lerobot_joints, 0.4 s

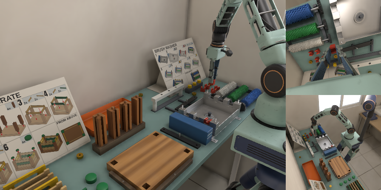R joints 24 36 -21 98 16 48 -52, 429 -330 146, 1 -1 -100, 0 100 -1, 20. Torso joints 385. Base. Camera -110 820 654, 61 -66 -45, -73 -68 0
{"j1.pos": 24.2, "j2.pos": 36.2, "j3.pos": -20.7, "j4.pos": 97.8, "j5.pos": 16.2, "j6.pos": 48.2, "j7.pos": -51.7, "grip.pos": 15, "t1.pos": 385.3, "forward.pos": 0.0, "left.pos": 0.0, "turn_left.pos": 0.0}

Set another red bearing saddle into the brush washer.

{"j1.pos": 22.2, "j2.pos": 32.4, "j3.pos": -19.9, "j4.pos": 109.8, "j5.pos": 16.5, "j6.pos": 40.4, "j7.pos": -51.2, "grip.pos": 0, "t1.pos": 385.3, "forward.pos": 0.0, "left.pos": 0.0, "turn_left.pos": 0.0}
